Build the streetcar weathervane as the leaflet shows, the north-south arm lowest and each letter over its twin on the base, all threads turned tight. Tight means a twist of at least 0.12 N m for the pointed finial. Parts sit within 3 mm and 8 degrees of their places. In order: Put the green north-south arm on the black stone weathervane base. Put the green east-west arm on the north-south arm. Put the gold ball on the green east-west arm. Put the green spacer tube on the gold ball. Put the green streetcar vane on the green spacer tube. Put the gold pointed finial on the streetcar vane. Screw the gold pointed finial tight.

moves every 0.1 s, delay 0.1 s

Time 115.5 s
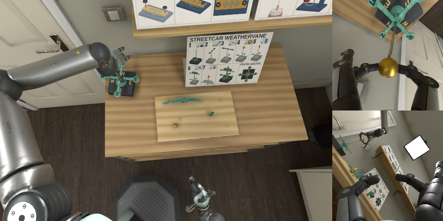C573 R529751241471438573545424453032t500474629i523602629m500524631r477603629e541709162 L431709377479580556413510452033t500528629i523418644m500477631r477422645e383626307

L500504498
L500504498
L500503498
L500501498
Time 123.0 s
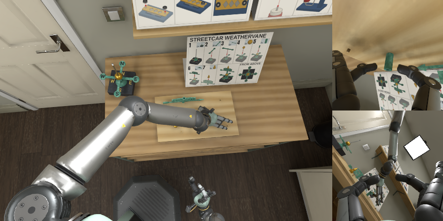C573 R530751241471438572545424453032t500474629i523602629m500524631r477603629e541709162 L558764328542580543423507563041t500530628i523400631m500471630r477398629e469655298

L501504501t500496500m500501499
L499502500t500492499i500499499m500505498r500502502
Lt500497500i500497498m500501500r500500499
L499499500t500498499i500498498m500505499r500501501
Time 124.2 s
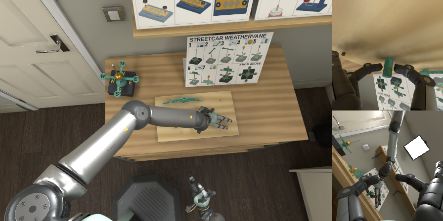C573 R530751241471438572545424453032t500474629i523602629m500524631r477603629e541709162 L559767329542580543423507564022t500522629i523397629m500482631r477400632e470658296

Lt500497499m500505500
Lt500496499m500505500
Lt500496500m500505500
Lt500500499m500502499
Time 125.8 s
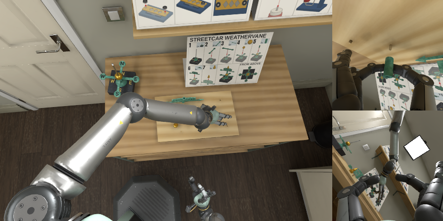C573 R530751240471438572545424453032t500474629i523602629m500524631r477603629e541709162 L559757329543580543423507564010t500517628i523415642m500490630r477417643e467652300

L500492499t500491496m500514493
L499497499m500514492r500503501
hold
Lt500491495r500502501
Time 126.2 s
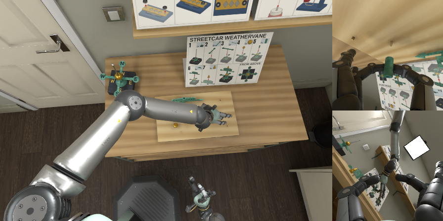C573 R530751241471438572545424453032t500474629i523602629m500524631r477603629e541709162 L559754329542580543423507564009t500517628i523422645m500490630r477421645e467650301

L498497500500499500500
L494488501500498500500e500491503
L487478504500496500500
L471473510500493501500
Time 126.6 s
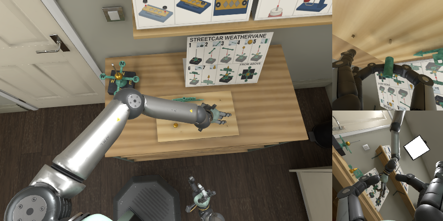C573 R530751241471438572545424453032t500474629i523602629m500524631r477603629e541709162 L558751329542580544422507562009t500516628i523422645m500490630r477422645e466648302

L456472516499492501500
L448476520499492501500e459480521
L446480521499492501500e459483517
L446484520499492501500e458486514
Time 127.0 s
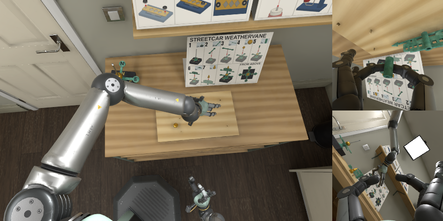C573 R530751240471438572545424453032t500474629i523602629m500524631r477603629e541709162 L542741336536580547416506554009t500516628i523422645m500490630r477422645e452639310

L446485520499492500500e457486511
L446485519500492501500e459486508
L447483519500492501500
L447481519499491501500
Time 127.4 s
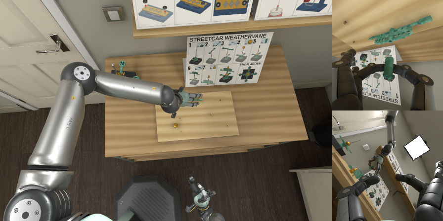C573 R529751241471438572545424453032t500474629i523602629m500524631r477603629e541709162 L515734346529581551409506542009t500516628i523422645m500490630r477422646e433632316

L446480519499490501500
L448479518499491501500e461486497
L449477519499491501500
L450475518499490500500
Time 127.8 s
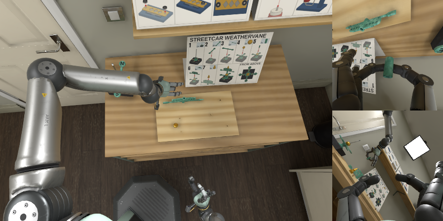C573 R529751241471438572545424453032t500474629i523602629m500524631r477603629e541709162 L492725355521582553405506529009t500516628i523422645m500490630r477422646e413627316

L449473518500490501500
L450472519500491501500
L452471519499491501500e466492487
L452471519499491501500e469493487
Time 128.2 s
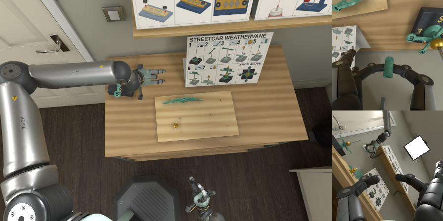C573 R529751241471438572545424453032t500474629i523602629m500524631r477603629e541709162 L470714364513583555401506515009t500516628i523422645m500490630r477422646e394624312

L452471519500492501500e470496486
L451474519500492501500e471498484
L451476518499491500500
L456484515499491501500
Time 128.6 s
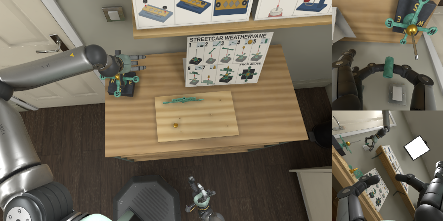C573 R529751241471438572545424453032t500474629i523602629m500524631r477603629e541709162 L451704372507583555400505504009t500516628i523422645m500490630r477422646e379622305

L462493511500493501500
L473500507500495501500
L482505503500496500500
L492504500
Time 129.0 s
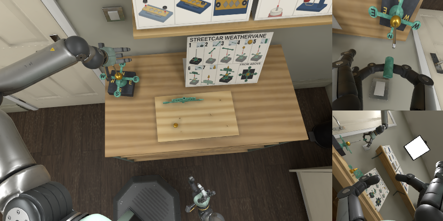C573 R529751241471438572545424453032t500474629i523602629m500524631r477603629e541709162 L433700378500584554400505493009t500516628i523422645m500490630r477422646e372624300

hold
Lt500491496m500515491
hold
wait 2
L501498497
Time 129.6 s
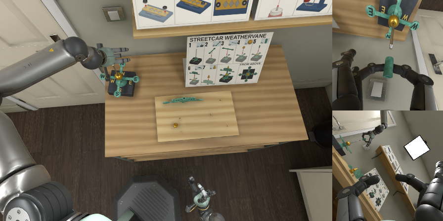C573 R529751241471438572545424453032t500474629i523602629m500524631r477603629e541709162 L432701378500584554400505492009t500516628i523422645m500490630r477422646e371624299

hold
hold
hold
L500503498501499500500
L499507498502499500500
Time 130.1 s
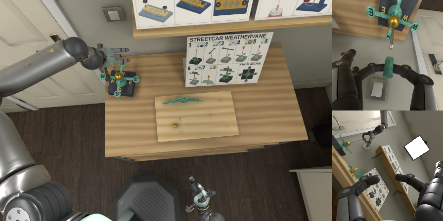C573 R529751241471438572545424453032t500474629i523602629m500524631r477603629e541709162 L432701378500584554400505492009t500516628i523422645m500490630r477422646e371624299

L499509498
L499509498501500499500
L500507498
L500505498
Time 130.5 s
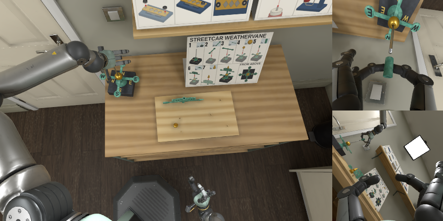C573 R529751241471438573545424453032t500474629i523602629m500524631r477603629e541709162 L432705378500583556401505491009t500516628i523422645m500490630r477422646e370625299

hold
hold
hold
hold
hold
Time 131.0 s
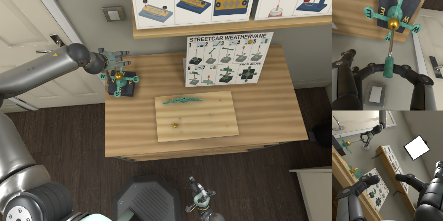C573 R529751241471438572545424453032t500474629i523602629m500524631r477603629e541709162 L432707377500583556401506491009t500516628i523422645m500490630r477422646e370626299

L500500498
L500502498
L500504499
L500504499
L500504498
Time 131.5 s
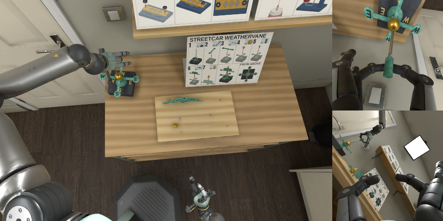C573 R529751241471438572545424453032t500474629i523602629m500524631r477603629e541709162 L432709378500583556401506491009t500516628i523422645m500490630r477422646e371626299

L500503498
L500503498
L500503498
hold
